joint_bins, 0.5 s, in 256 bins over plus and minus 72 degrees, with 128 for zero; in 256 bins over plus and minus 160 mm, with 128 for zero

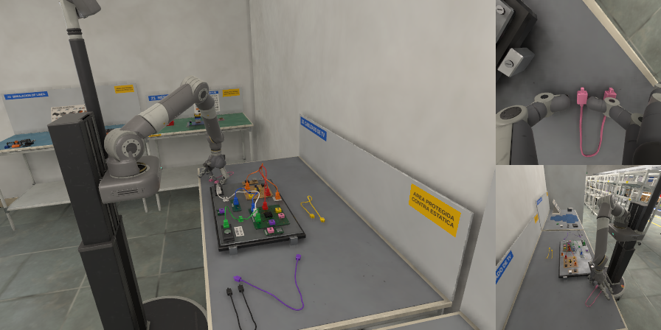R joints -31 61 25 90 -43 41 -67, 433 464 9, -4 5 -100, -60 79 7, 25, tips 0 -25 158, 30 122 159, 0 23 159, -30 123 159. Torso joints 882. Base. Camera 302 -1188 739, 18 92 -36, 98 -21 -6

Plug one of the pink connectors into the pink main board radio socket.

128 128 128 128 128 127 129 39 128 130 128 128 128 128 128 126 128 128 128 128 128 128 128 128
